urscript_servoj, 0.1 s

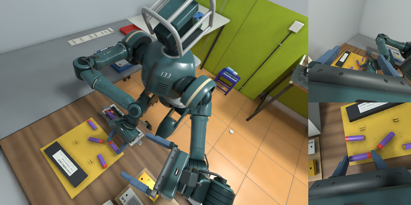R joints 93 -2 -93 101 -122 94 102, 433 100 46, 58 1 -82, 2 -100 0, 64. L joints 50 35 13 99 -72 96 -24, 453 252 305, 28 -95 -16, -96 -29 2, 110. Torso joints 252. Base. Camera 567 331 715, -52 -34 -78, -70 70 16
servoj([1.6177, -0.0340, -1.6252, 1.7586, -2.1359, 1.6347, 1.7726]) # right
rq_move(107) # right
servoj([0.8755, 0.6189, 0.2201, 1.7337, -1.2548, 1.6759, -0.4248]) # left
rq_move(0) # left
set_torso([0.252])
set_base([0.000, 0.000, 0.0000])

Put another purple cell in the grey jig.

servoj([1.6354, -0.0330, -1.5802, 1.8433, -2.0759, 1.7072, 1.8252]) # right
rq_move(133) # right
set_base([0.000, 0.000, -0.0001])
